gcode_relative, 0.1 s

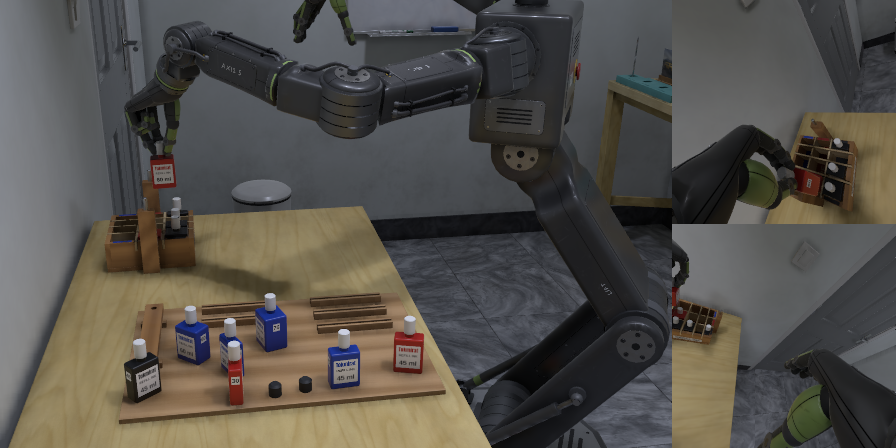R 424 52 386, 0 0 -100, 100 0 0, 96, tips 15 -12 123, 21 106 124, 4 106 125, -13 107 122, -28 104 102. L 597 409 234, 2 -3 -100, -97 24 -2, 8, tips 15 -35 125, 23 -57 125, 7 -58 126, -10 -42 56, -22 -42 51. Base. Camera -165 1526 611, 33 -87 -37, -93 -36 0

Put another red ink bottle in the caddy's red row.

T1 G91 G1 X0.4 Y-0.4 Z-0.1
T2 G91 G1 X15.8 Y-7.9 Z-11.4 A0.0 B-0.2 C1.0 S0.0
